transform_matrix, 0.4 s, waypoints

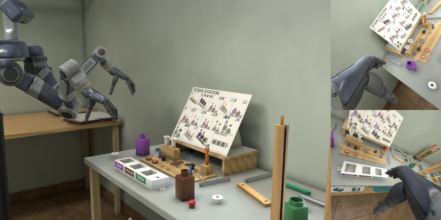R 468 -315 273, 0 0 -100, 100 0 0, 96, tips 15 -12 123, 21 106 124, 4 106 125, -13 107 122, -28 104 102. L 540 148 328, 0 0 -100, -100 0 0, 96, tips 15 12 123, 21 -106 124, 4 -106 125, -13 -107 122, -28 -104 102. Base. Camera 616 -1808 564, 8 98 -17, 100 -8 0
right matrix: 0.000 1.000 -0.002 0.468 1.000 0.000 0.000 -0.315 0.000 -0.002 -1.000 0.273; gripper: 0.096; thumb: 0.015 -0.012 0.123; index: 0.021 0.106 0.124; middle: 0.004 0.106 0.125; ring: -0.013 0.107 0.122; little: -0.028 0.104 0.102
left matrix: 0.000 -1.000 -0.002 0.540 -1.000 0.000 0.000 0.148 0.000 0.002 -1.000 0.328; gripper: 0.096; thumb: 0.015 0.012 0.123; index: 0.021 -0.106 0.124; middle: 0.004 -0.106 0.125; ring: -0.013 -0.107 0.122; little: -0.028 -0.104 0.102
base: 0.000 0.000 0.000

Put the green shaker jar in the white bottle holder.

right matrix: 0.000 1.000 -0.001 0.468 1.000 0.000 0.001 -0.316 0.001 -0.001 -1.000 0.273
left matrix: 0.000 -1.000 -0.002 0.540 -1.000 0.000 0.001 0.147 -0.001 0.002 -1.000 0.328
base: 0.011 -0.110 0.176
